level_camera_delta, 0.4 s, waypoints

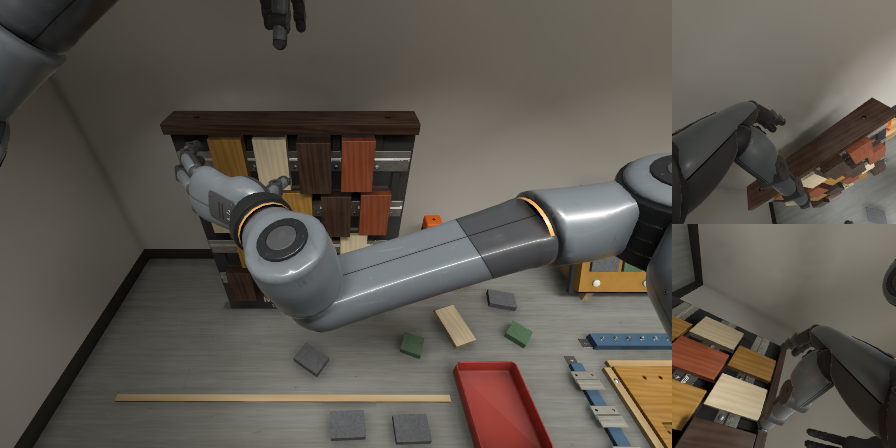R -135 239 388, 3 15 99, -99 -14 5, 96, tips 17 -13 122, 29 106 123, 6 107 125, -18 107 121. L -65 74 489, 0 100 0, -3 0 -100, 96, tips 17 13 122, 29 -106 123, 6 -107 125, -18 -107 121. Base. Head 0 40. Camera 733, 0 64 77, 100 0 0

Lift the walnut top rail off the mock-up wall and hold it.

R500552500r500500500 L500552500 B500500500
